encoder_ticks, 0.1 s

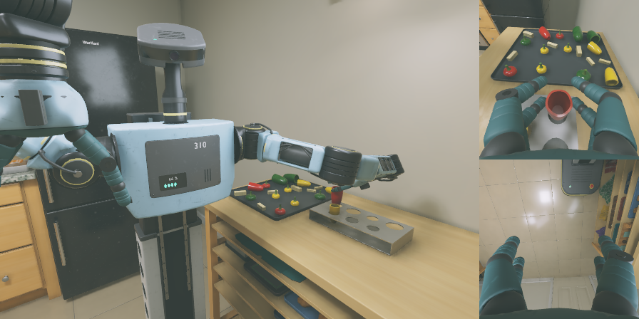R joints -11 133 39 107 -43 95 128, 381 -250 1219, 0 0 -100, 0 100 0, 112, tips 19 -66 131, 19 66 131, -19 66 131, -19 -66 131. L joints 83 17 101 81 36 82 8, 117 626 993, -85 -8 -51, -11 99 3, 34, tips 19 25 131, 19 -25 131, -19 -27 131, -19 27 131. Torso joints 712. Base. Camera 717 -216 1330, -82 52 -23, 54 84 -1
1919,3566,2489,3261,1560,3128,3510,112,19,-66,131,19,66,131,-19,66,131,-19,-66,131,2988,2242,3197,2965,2457,2980,2142,34,19,25,131,19,-25,131,-19,-27,131,-19,27,131,712,0,0,2048

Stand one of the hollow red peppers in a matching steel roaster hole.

1919,3566,2489,3261,1560,3128,3510,112,19,-66,131,19,66,131,-19,66,131,-19,-66,131,2973,2244,3215,2959,2472,2968,2157,34,19,25,131,19,-25,131,-19,-10,127,-19,10,126,712,0,0,2048
